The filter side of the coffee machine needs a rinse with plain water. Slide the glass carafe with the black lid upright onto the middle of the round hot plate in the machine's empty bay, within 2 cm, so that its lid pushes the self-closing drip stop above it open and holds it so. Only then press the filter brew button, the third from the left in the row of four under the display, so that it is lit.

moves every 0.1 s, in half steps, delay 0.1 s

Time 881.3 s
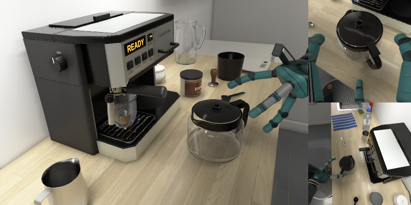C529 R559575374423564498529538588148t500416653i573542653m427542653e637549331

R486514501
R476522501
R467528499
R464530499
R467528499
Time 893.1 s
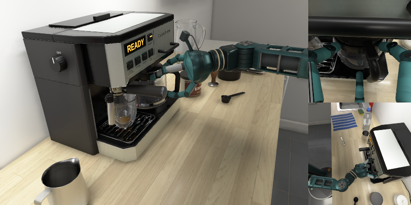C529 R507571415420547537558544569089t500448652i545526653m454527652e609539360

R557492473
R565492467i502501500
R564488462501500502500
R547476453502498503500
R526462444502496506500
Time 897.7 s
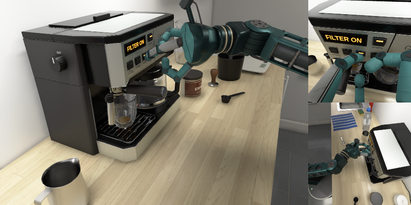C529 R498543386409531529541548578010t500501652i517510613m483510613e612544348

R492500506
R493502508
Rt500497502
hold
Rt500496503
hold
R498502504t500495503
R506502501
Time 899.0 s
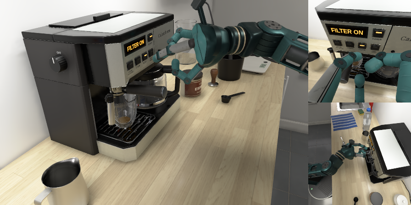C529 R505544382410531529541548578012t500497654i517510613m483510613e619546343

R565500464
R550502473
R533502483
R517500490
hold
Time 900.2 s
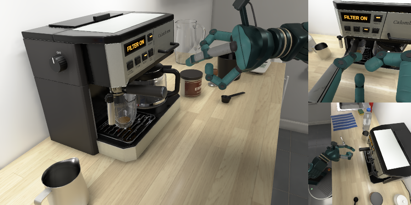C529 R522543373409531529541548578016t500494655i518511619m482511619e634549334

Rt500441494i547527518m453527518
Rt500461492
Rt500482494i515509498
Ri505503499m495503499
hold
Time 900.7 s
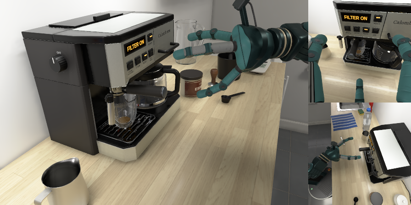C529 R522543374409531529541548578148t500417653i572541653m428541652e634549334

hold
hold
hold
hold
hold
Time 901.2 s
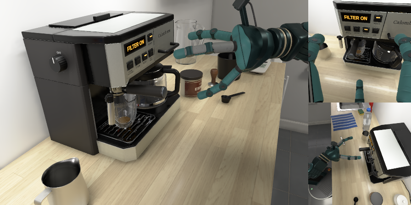C529 R522543374409531529541548578148t500416652i573542652m427542652e634549334

hold
hold
hold
hold
hold
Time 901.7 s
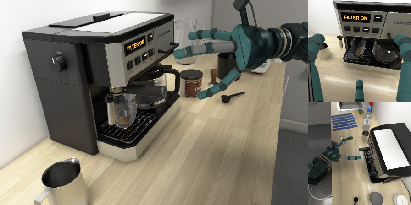C529 R522543374409531529541548578148t500416652i573542652m427542652e634549334

done
